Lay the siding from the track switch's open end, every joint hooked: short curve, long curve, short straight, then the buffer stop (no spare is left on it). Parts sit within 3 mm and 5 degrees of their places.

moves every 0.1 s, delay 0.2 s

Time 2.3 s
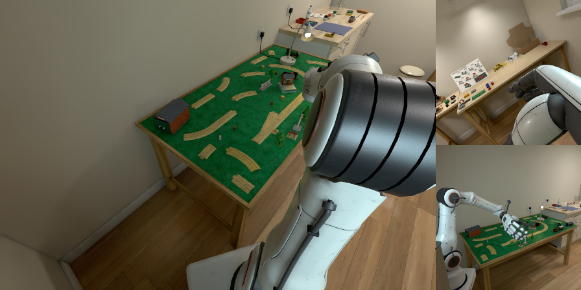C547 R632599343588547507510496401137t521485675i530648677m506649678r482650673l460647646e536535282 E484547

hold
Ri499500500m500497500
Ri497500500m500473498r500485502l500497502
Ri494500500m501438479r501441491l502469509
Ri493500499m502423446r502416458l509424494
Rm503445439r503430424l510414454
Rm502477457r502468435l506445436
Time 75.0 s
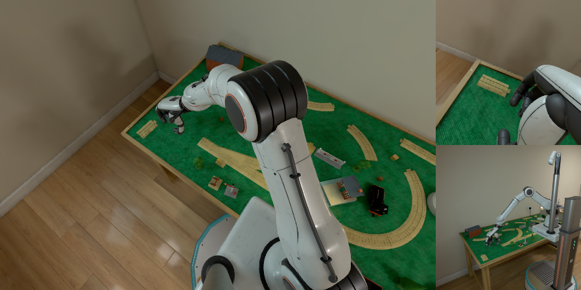C564 R444697369485597482425501567030t523531657i523603658m509561606r486557593l470556585e518562295 E535563

R447504512500498501500
R452512511501498502500
R461518509501498502500
R478522505
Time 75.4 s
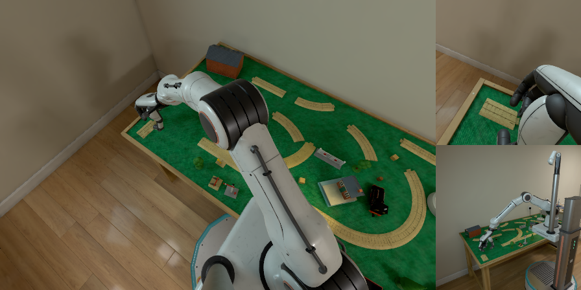C564 R421698373486597481422501563030t523531657i523603658m509561606r486557593l470556585e508574298 E535563

R493519502
R500511501
hold
hold
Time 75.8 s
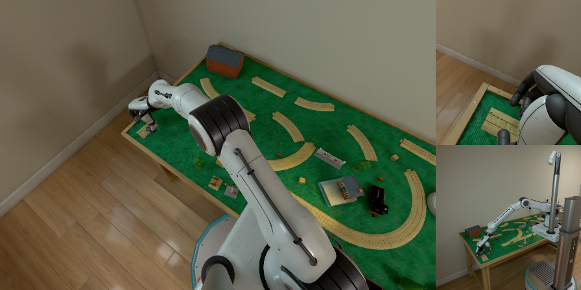C564 R412707375486597480421501561030t523531657i523603658m509562606r486557593l470556585e502587301 E535563

hold
hold
hold
R502499500
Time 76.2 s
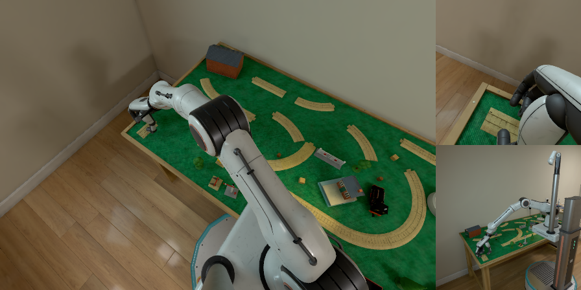C564 R412707375485597481421500562030t523531657i523603658m509561606r486557593l470556585e502588301 E535563

hold
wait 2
R501507499
R502514500
R502516500
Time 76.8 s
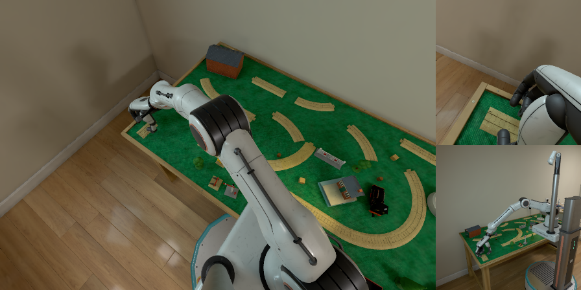C564 R413707376485597481421500562030t523531657i523603658m509561606r486557593l470556585e502588301 E535563

R501513500500501501500
R501511499
R501509499500500500500
R500506499
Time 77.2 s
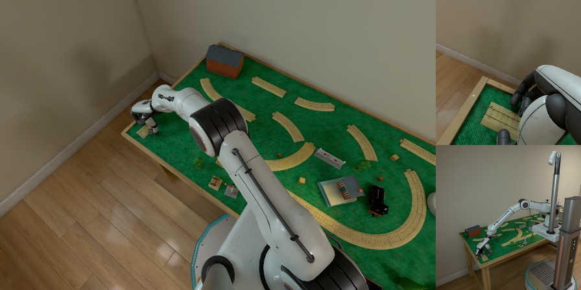C564 R413714376484597481422500562030t523531657i523603658m509561606r486557593l470556585e501592303 E535563

hold
Rt498501501i500500501
hold
Rt499504499i500497499
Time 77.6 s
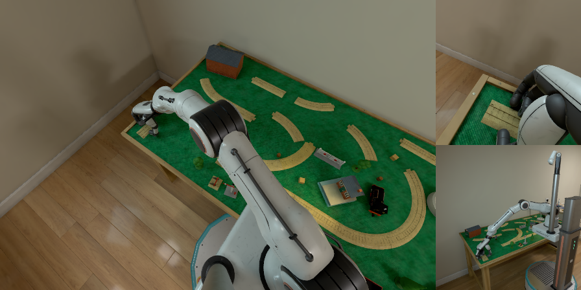C564 R413715376485597481422500562031t524530656i523602658m509561606r486557593l470556585e501593303 E535563

Rt500506499i501495499
hold
hold
Rt499499501i500499499
Rt499503500i500495498m500500498r500500499l500500498
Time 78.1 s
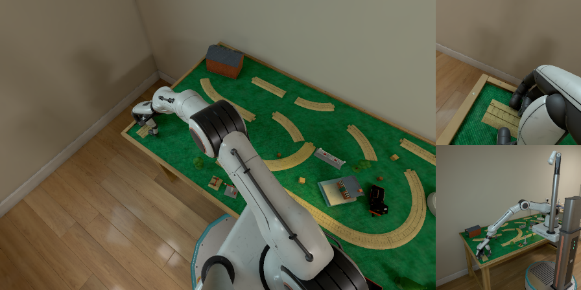C564 R413715376484597481422500562027t524532655i524599657m509561606r486557593l470556585e501594303 E535563

Rt499507499i501492497m500499495r500500496l501500496
Rt500509499i502490497
Rm500500495r500500496l501501496
Rt500510498i502489497m500500495r500500496l501501496
Rr500500496
Rm500500496r500501496l500501497
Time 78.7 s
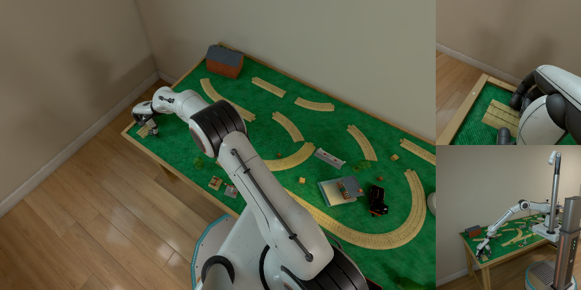C564 R413715376485597481422500562026t524532655i524599657m509561600r486557589l470556581e501594303 E535563

Rm500500496r500501496l500501497
R501503498
R502499498m500501496r499501496l500501497
R503495498
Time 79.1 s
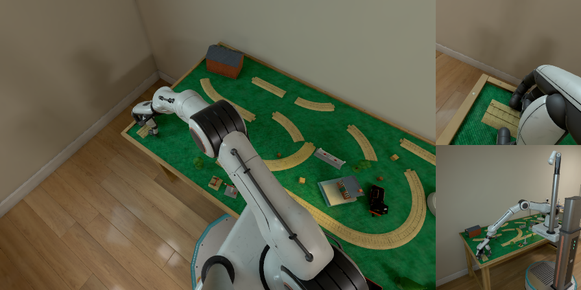C564 R413715376484597481422500562027t524532655i524598657m509561595r487557584l470558576e501594303 E535563

R502492498
R501490499m500502498r500502499l500501499
R501490499
R503489499
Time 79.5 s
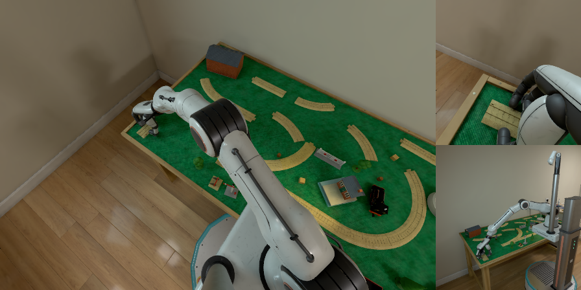C564 R414714376484597481422500562027t524532655i524598657m509562591r486558581l469559573e501592303 E535563

R515482499r499502499
R529477498
R542480498500499500500
R550487497
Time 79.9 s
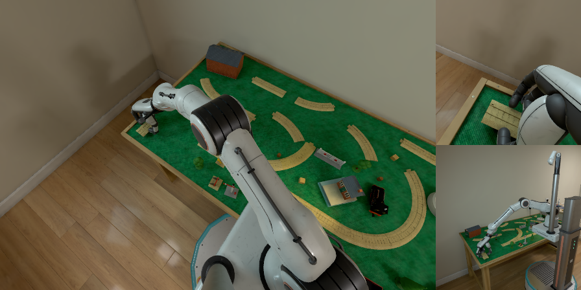C564 R416709375485597481422500562028t524532656i524598657m509564589r486560580l469559573e503587302 E535563

R555493497
R555496497499499500500
R555499497
R556499497
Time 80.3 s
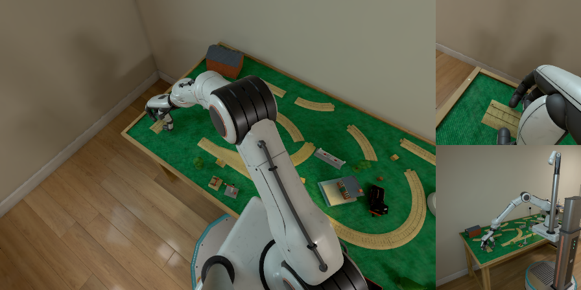C564 R436702375484597482422499562028t524532656i524598657m509564589r485561580l469560573e513574301 E535563

R555500497499499499500
R555500497
R555500497499498499500
R555500497
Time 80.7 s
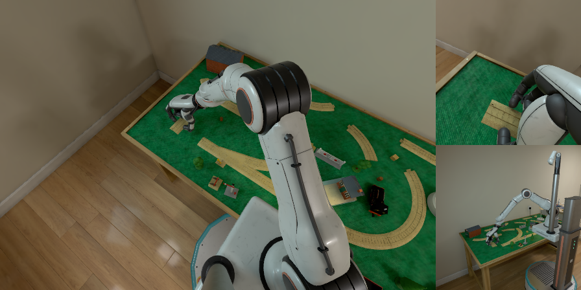C564 R459702374484597482421499561028t524532656i524598657m509564589r485561580l469560573e524567302 E535563

R555500497t501511496
R556500497
R556500497
R555500497499499499500
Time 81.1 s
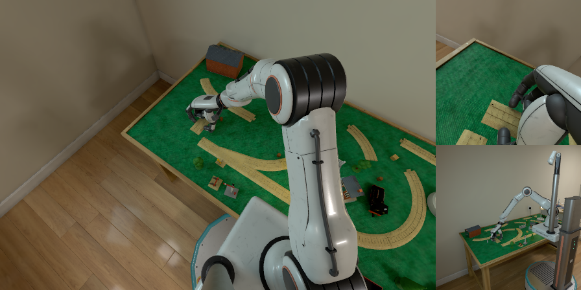C564 R483702373484597481420499560028t524532655i524598657m509564589r485561580l469560573e536563303 E535563

R556500497
R555501497499499499500
R555500497
R555500497
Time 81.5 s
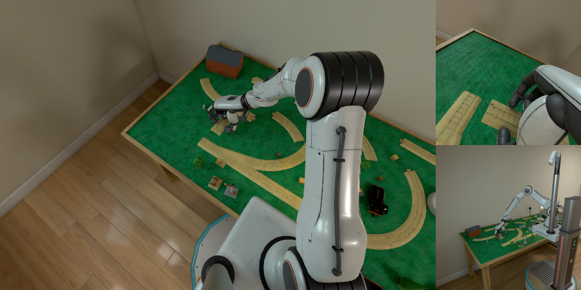C564 R506702373484597481420499560028t524532655i524598657m509564589r485561580l469560573e548562303 E535563

R555500497500499499500
R555500497
R555500497499499499500
R555500497
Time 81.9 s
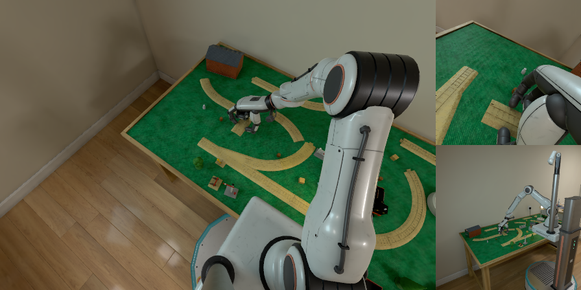C564 R530702372485597481419499559028t524532655i524598657m509564589r485561580l469560573e560562302 E535563

R554500497499499499500
R555499497
R555499497500499499500
R554500497
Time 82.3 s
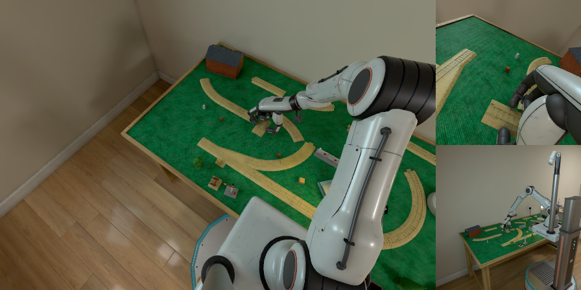C564 R553702371485597481419499558028t524532655i524598657m509564589r485561580l469560573e572565302 E535563

R554500497499499499500
R555500497
R554500497
R553501496500499499500
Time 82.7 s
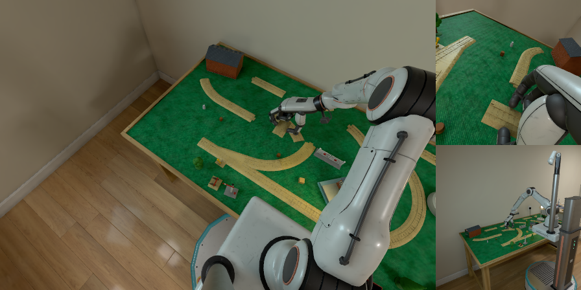C564 R577703370485597480418499557028t524532655i524598657m509564589r485561580l469560573e583570301 E535563

R554502497
R553504498
R550508498499499500500
R543513497
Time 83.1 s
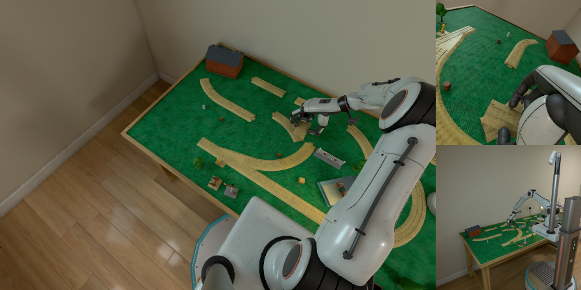C564 R600703369485597480418499557028t524532655i524598657m509564589r485561580l469560573e594579299 E535563

R526517498500499499500
R509517499
R500511500
hold
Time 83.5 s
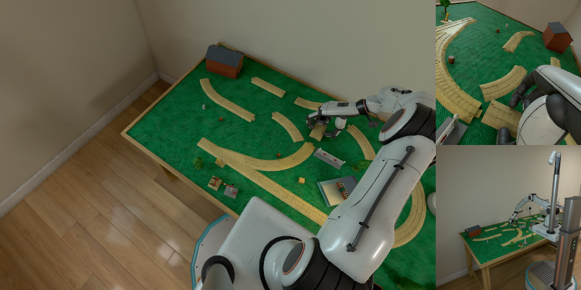C564 R618709369485597480417499556028t524532655i524598657m509564589r485561580l469560573e603593299 E535563

hold
hold
hold
hold
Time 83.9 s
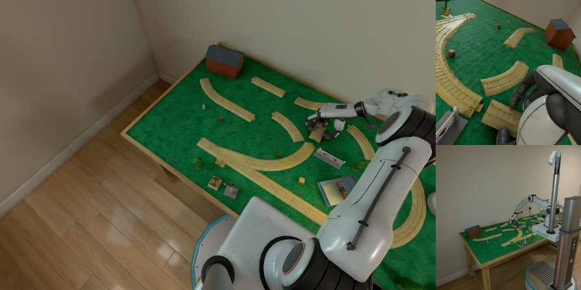C564 R618712369486597480417499556028t524532655i524598657m509564589r485561580l469560573e603595300 E535563

R498499499
hold
hold
hold
R497501497499502499500
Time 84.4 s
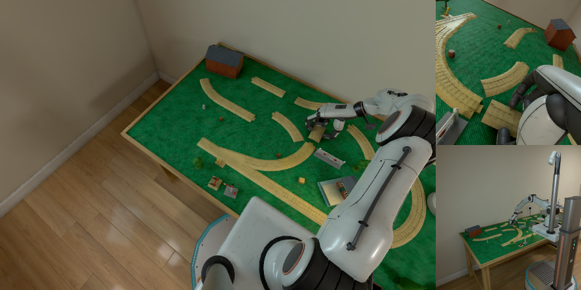C564 R618712369486597480417500555028t524532655i524598657m509564589r485561580l469560573e603594300 E535563

R494502494498503497500
R492503493497502495500
R494502494497501494500
R495503495497500495500
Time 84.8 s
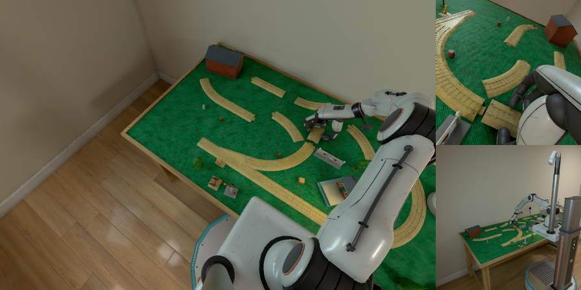C564 R616713367488597478418503558028t524532655i524598657m509564589r485561580l469560573e602592299 E535563

R496502496497500495500
R498502497
hold
R501500498
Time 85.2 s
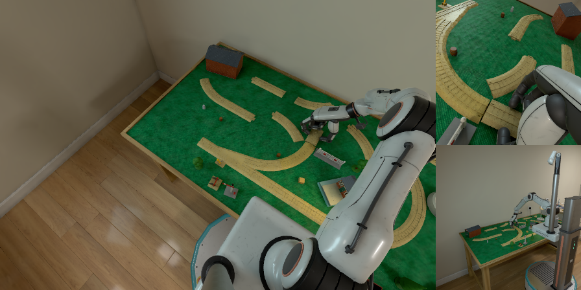C564 R615714365495596473419512558028t524532655i524598657m509564589r485561580l469560573e599588300 E535563

R501500497
R501500496502500503500
R501500496504500506500
R501500497505500507500
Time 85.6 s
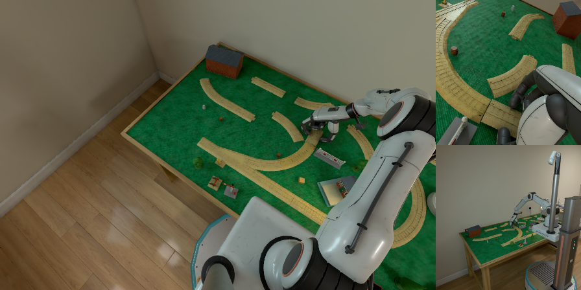C564 R615714365495596474419512558028t524532655i524598657m509564589r485561580l469560573e599587300 E535563

R500500497505500507500
R500500498503500505500
R499500499
R498501499500500501500
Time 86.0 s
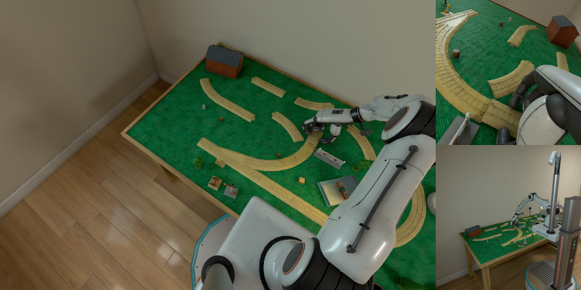C564 R615714364486597480419500558028t524532655i524598657m509564589r485561580l469560573e602589298 E535563

hold
R499502499
R499503499
hold
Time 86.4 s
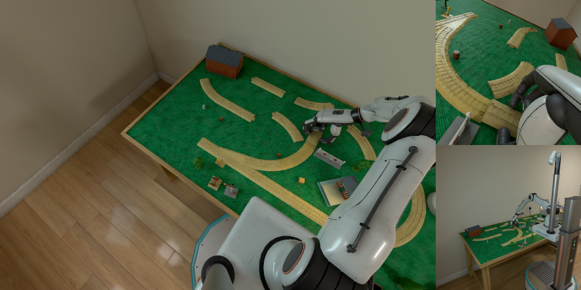C564 R615715364484597481419499558028t524532655i524598657m509564589r485561580l469560573e603590298 E535563

R499501499
R499501499500499500500t499506499i500494498m500500501r500500501
R498501499500498500500t499504499i500496499m500499503r500499503l501499502
R499501500m500499505r500498504l501498504
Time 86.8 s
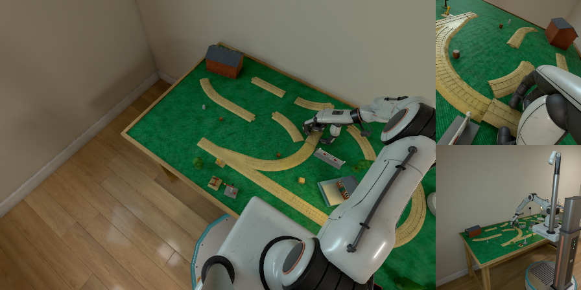C564 R615715364484597481419498558026t524533654i524596656m509564589r485561580l469560573e603591298 E535563

R499501502m500499505r500498504l501498504
hold
Rm500499503r500500502l501499502
hold
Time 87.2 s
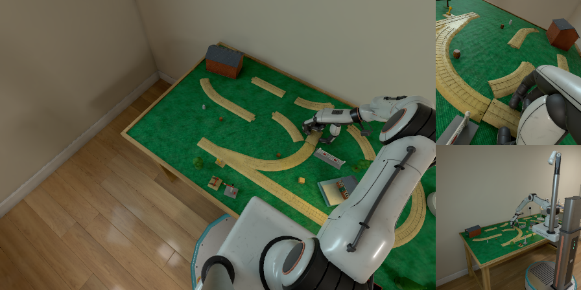C564 R614715365485597481418498557025t524533654i524596656m509563595r486559584l469557577e603591299 E535563

hold
R500499499501500500500
R500497499501500499500
R500495501r500500501
R501494502t500505499m500501499r500500499
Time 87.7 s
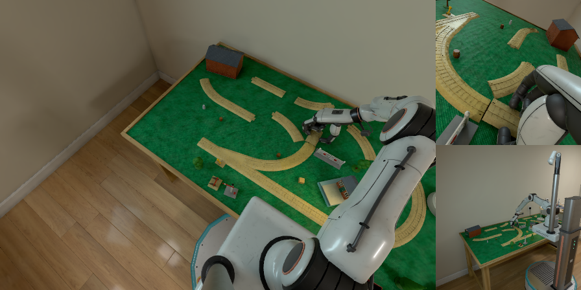C564 R615715365485597481418498557025t524533654i524596656m509562597r486559586l469557578e603591299 E535563

R505495502500499500500m500501498r500500498l500501498
R508497501500498500500m500501497r500501497
R506499501500498500500m500500497l500501498
R503500501r500501498l501501498
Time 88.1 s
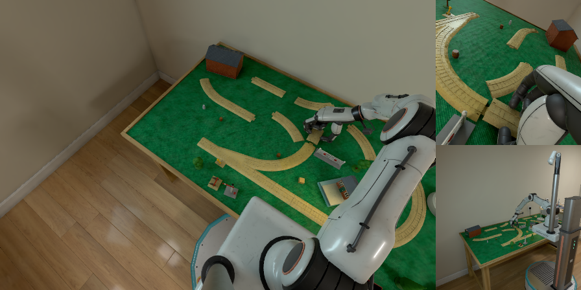C564 R616713366486597481417499556025t524534655i524596656m509563596r486559585l469557577e603591299 E535563

R501500501
hold
hold
R499500499500501500500
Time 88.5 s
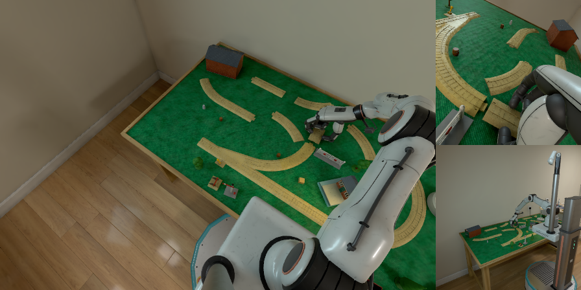C564 R617714367486597481416499555025t524534655i524596656m509563593r486560582l469558575e604593299 E535563

R498501499499503500500
R498503499
R499504500499502499500
R500503500
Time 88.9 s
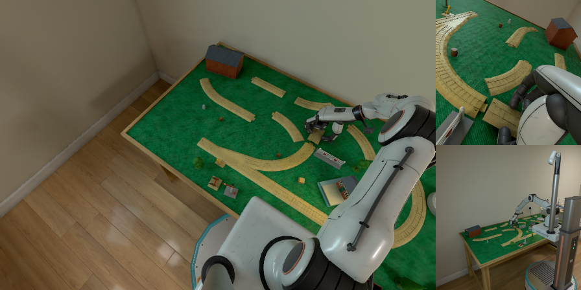C564 R617714366485597480418499557025t524534655i524596656m509563593r486560582l470558575e604593299 E535563

R500501499500500500500
hold
hold
Rt500502499i500498499
Rt500500501i500499500
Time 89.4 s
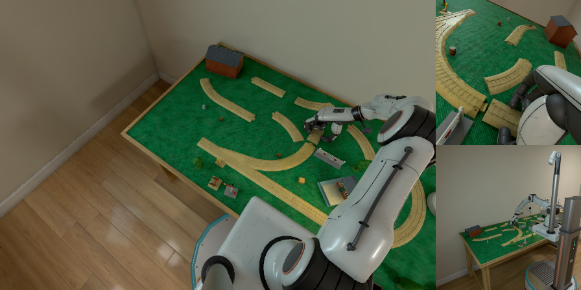C564 R617715367486597480418500558025t524533655i524597656m509563593r486560582l470558575e604593299 E535563

Rt500499500i500501500
Rt500498500i500502500
Rt500497500i500503500
Rt499496502i499503500
Rt497494504i499504501
Rt497494505i499504502
Rt497493504i500502501
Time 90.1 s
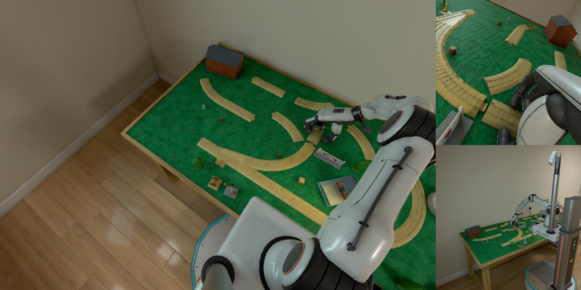C564 R617715367486597480418500558028t524532655i523600656m509563593r486560582l470558575e604594299 E535563

Rt496493503
Rt496492503
Ri500499500
Rt497491503
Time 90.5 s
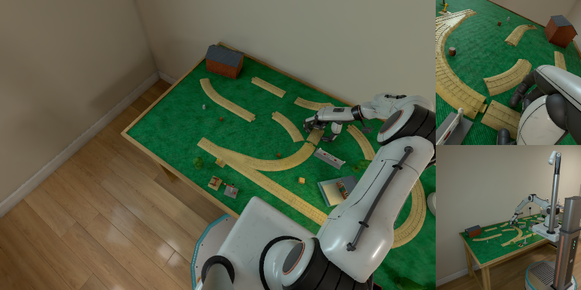C564 R617715367486597480418500558030t523531657i523602658m509563593r486560582l470558575e603593299 E535563

hold
Rt497490503
R501498498
R501488498t496491502
R501481498t497494500
R500480499t501504498i499501501m500499504r500499503l500499502
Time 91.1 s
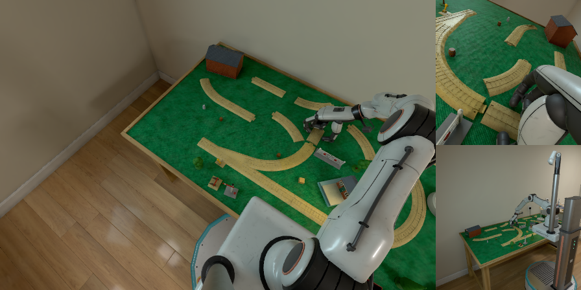C564 R617714367486597480418501558037t521524659i523602658m509563593r486560582l470558575e603593299 E535563

R499486499t503507498m500499508r500497505l500500504
R499494500500500500500t503507498m500500509r500497505l500499505
R500498500t502504499m500500507r500497505l500500504
R500499499m500500504r500499504
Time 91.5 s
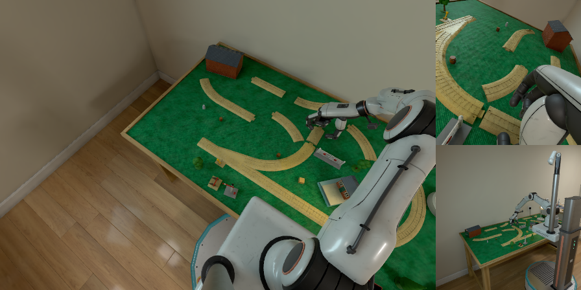C564 R617707367486597480418500558034t522527658i523603659m509561599r486558586l469558578e602588298 E535563

Rt500501500l500500502
R500503499m500500501r500500503l500500502
R500510499500501500500m500500501r500501502
R500515498500502500500r500501502l501499502
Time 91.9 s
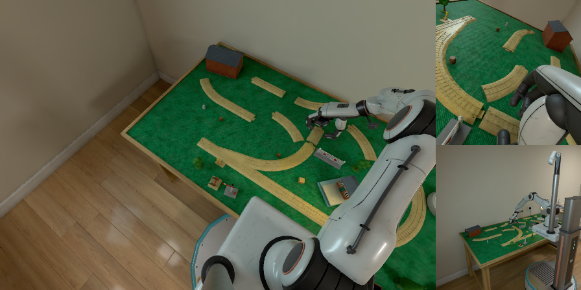C564 R617707367486597480418500558031t523530657i523603659m509561604r486556591l469557581e602588298 E535563

R500515498r500501502
R500512499
R500510500l500499501
R499507499
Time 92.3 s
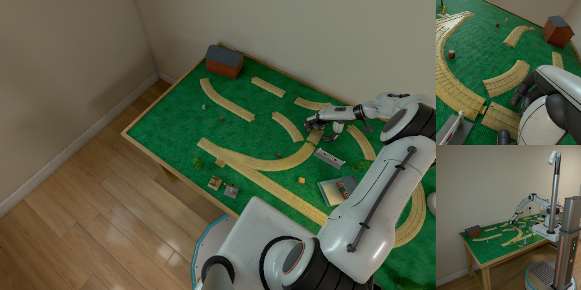C564 R617713367486597480419500559031t522530657i523603659m509561605r486557594l470556583e603591298 E535563

hold
hold
Rt501506498i501495498
hold
hold
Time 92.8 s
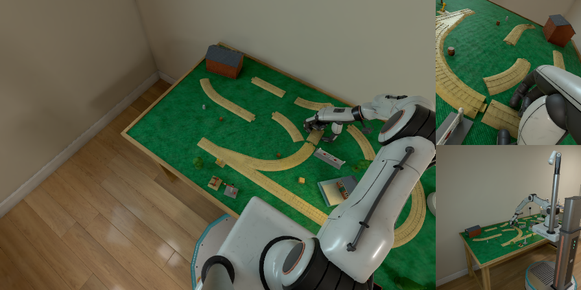C564 R617715367486597480419500559031t523530656i523602658m509561605r486557594l469556584e604593299 E535563

Rt499498502i500499500
Rt500502501i501496499m500500499r500500498l501500499
Rt500506500i501493498m500500495r500500496l501501496
Rt500508499i501491497r500500496
R499502498500500501500m500500495r500500496l501501496
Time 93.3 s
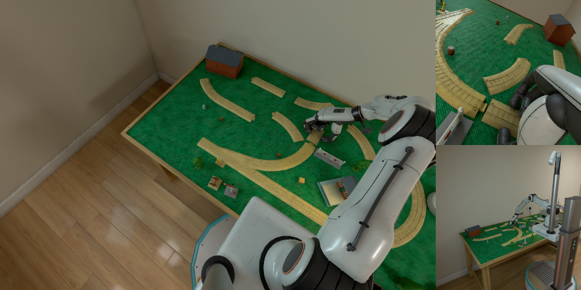C564 R617715367486597480419500559027t524533655i524599656m509561605r486557594l470556584e604593299 E535563

Rt500510497i501489497m500500495r500500496l501501497
Ri502489497r500500496l501501497
Rm500500496r500501496l500501497
Rm500500496r499501496l500500497
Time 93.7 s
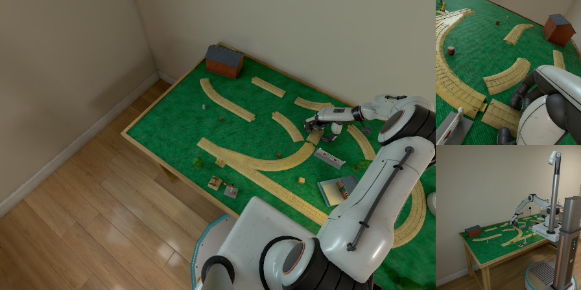C564 R617715367486597480419500559026t524533655i523599657m509562598r486557588l470557579e604593299 E535563

Rm500500496r499501496l500501497
R500499498m500500496r499501496l500501497
R501494499
R501490499m500502498r500502498l500501498
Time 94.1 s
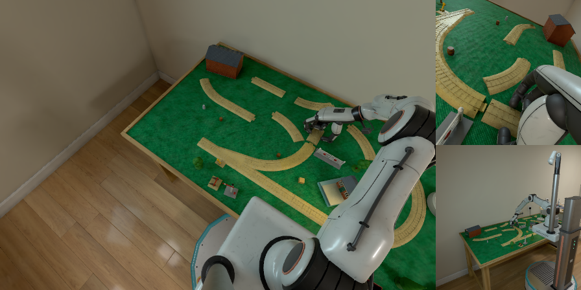C564 R617715367485597480419500559027t524533655i524599657m509562593r486557583l470558575e604593299 E535563

R501488500
R500492499
R499496499m500501499r499502499
hold
